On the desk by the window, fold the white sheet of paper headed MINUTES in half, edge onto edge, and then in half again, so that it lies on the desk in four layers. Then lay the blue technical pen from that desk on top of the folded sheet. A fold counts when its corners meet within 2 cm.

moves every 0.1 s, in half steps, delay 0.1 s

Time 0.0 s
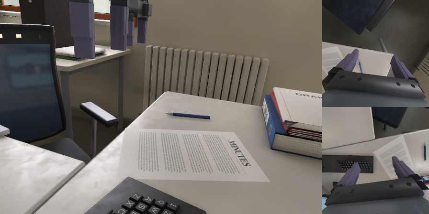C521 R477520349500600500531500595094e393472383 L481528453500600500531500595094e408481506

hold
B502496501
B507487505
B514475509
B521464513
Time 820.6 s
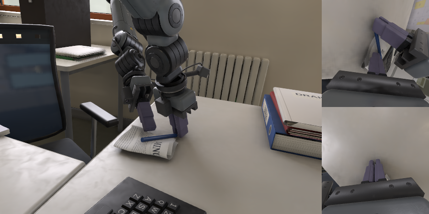C521 R517574388525593525566502425007e454460336 L497570381532554422521416450000e459486493

L500514500
L500512500
L502508501
L499504502
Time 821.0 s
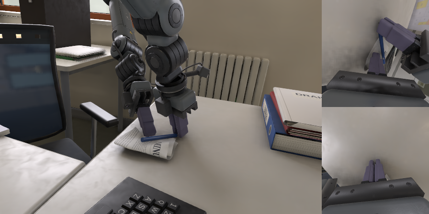C521 R517574388525593525566502425007e454460336 L498573380532554422521416450000e458488492

L499504502
hold
hold
R500498500502500501500
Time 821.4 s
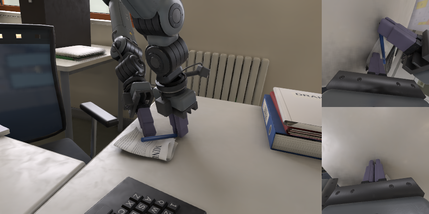C521 R518574388525593525566502425007e454460336 L498573380532554422521416450000e458488491

R500494500
R500490500504502502500
R500488500504502502500
R501486498504502502500
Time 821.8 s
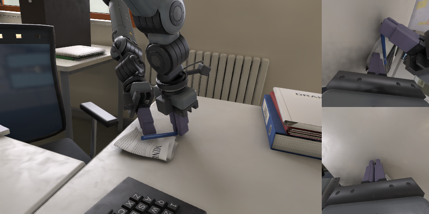C521 R518572388525593527566504425007e454459335 L498573380532554422521416450000e458488491

R501486498504504500500
R498486495504506500500
R498486492504508500500
R499490490505510498500
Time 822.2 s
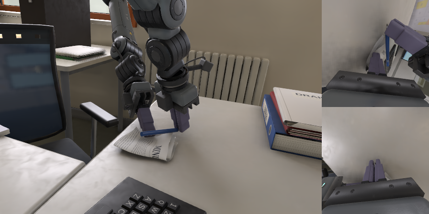C521 R518569387525592529563507423007e454457332 L498573380532554422521416450000e458488491

R499494490505510498500
R497496489505510498500
R497496489505510498500
R495498488503510499500
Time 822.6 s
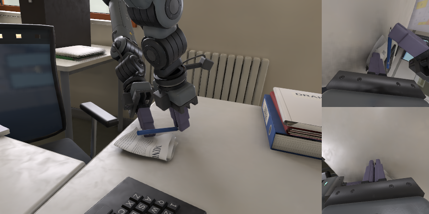C521 R517568385529591530557509418007e452457327 L498573380532554422521416450000e458488491

R496500486501510498500
R498500492503508499500
R498500492503504499500
R500500496501502498500
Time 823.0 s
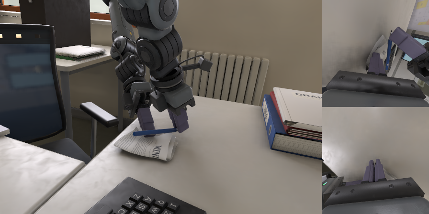C521 R517567382531590530551510415007e451457323 L498573380532554422521416450000e458488491

R498500499
hold
hold
R500502500
R500504500
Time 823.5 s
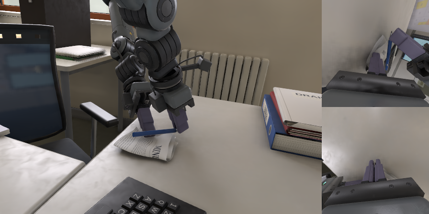C521 R517567382532590530551510415007e451457322 L498573380532554422521416450000e458488491

R499506502
R500508500
R500508500
R500508500
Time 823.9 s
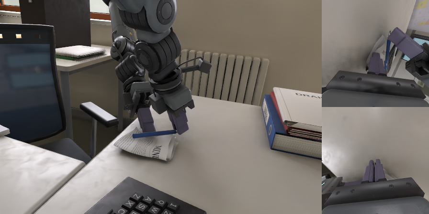C521 R517569382532590530551510415007e450458322 L498573380532554422521416450000e458488491

R500510500
R500510500
R500508500
R500508500501502498500
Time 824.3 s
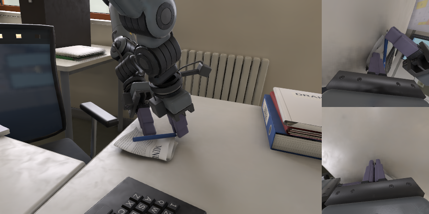C521 R517571382532590530551510415007e450460323 L498573380532554422521416450000e458488491

R499508502
R499506502501500498500
hold
hold
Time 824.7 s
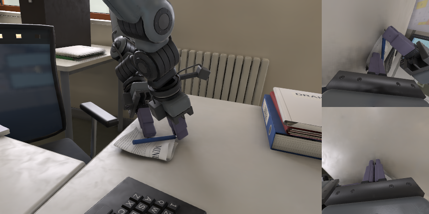C521 R517572382533589530551510414007e450461324 L498573380532554422521416450000e458488491

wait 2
L499500502
L499496502
L500492504
L500488504
